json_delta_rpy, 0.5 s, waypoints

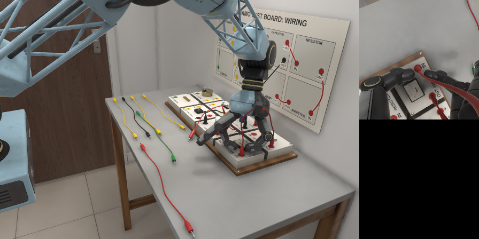R 719 -138 57, -26 -22 -94, -83 54 11, 18, tips 0 -21 158, 30 123 158, 0 20 160, -30 120 161. Camera 241 -652 503, 42 79 -46, 89 -47 0

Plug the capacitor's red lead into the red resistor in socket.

{"arm": {"position": {"x": 13.9, "y": 26.5, "z": 40.0}, "rotation": {"roll": -0.1, "pitch": -0.3, "yaw": 0.0}, "thumb": {"thumb_x": 0.0, "thumb_y": -0.2, "thumb_z": 0.0}, "index": {"index_x": 0.0, "index_y": 1.2, "index_z": -1.2}, "middle": {"middle_x": 0.0, "middle_y": -0.8, "middle_z": -0.1}, "ring": {"ring_x": 0.0, "ring_y": 5.2, "ring_z": -4.9}}}
